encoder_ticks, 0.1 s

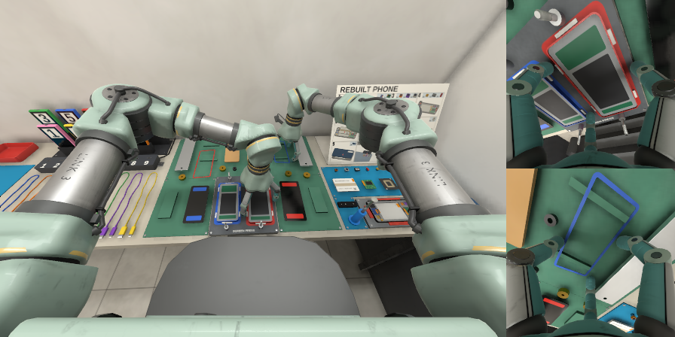R joints 93 14 -111 50 -97 88 -85, 649 -137 17, 0 7 -100, 4 -100 -7, 88, tips 0 -52 147, 45 26 147, -45 26 147. L joints 96 10 -106 106 -114 93 -22, 411 -4 26, -2 7 -100, 2 -100 -7, 121, tips 0 71 146, 59 -34 147, -57 -33 147. Torso joints 287. Base. Head 0 48. Camera 105 -1 517, 67 0 -75, 0 -100 0
3102,2210,784,2616,947,3047,1076,88,0,-52,147,45,26,147,-45,26,147,3144,2156,839,3251,745,3103,1799,121,0,71,146,59,-34,147,-57,-33,147,287,0,0,2048,2048,2594

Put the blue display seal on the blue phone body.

3100,2209,784,2611,949,3049,1071,89,0,-53,147,46,26,147,-44,26,146,3157,2157,845,3253,756,3112,1793,118,0,67,146,58,-33,147,-58,-34,147,287,0,0,2048,2048,2594
